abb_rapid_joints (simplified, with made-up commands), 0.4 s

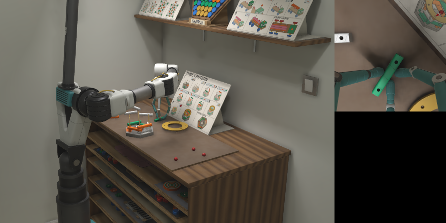R joints 102 0 -95 49 -84 89 -51, 660 116 22, 0 0 -100, 16 -99 0, 18, tips 0 -20 199, 13 8 200, -10 6 200. Torso joints 247. Base. Camera -832 -1754 863, 60 73 -32, 77 -64 0
MoveAbsJ [101.7,0.2,-94.7,48.8,-84.3,89.0,-51.0], v10, fine, tool0;
g_MoveTo 18.2;
Set_thumb [0.0,-19.6,199.4];
Set_index [12.7,8.1,199.8];
Set_middle [-10.0,6.4,199.9];
Set_torso [247.2];
Set_base [0.0,0.0,0.0];

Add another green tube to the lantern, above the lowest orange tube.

MoveAbsJ [103.9,0.6,-93.7,49.6,-83.3,91.2,-50.9], v50, fine, tool0;
g_MoveTo 0.0;
Set_thumb [0.0,-13.6,197.4];
Set_index [7.1,3.3,198.3];
Set_middle [-6.0,3.4,196.9];
Set_base [0.1,0.0,0.0];
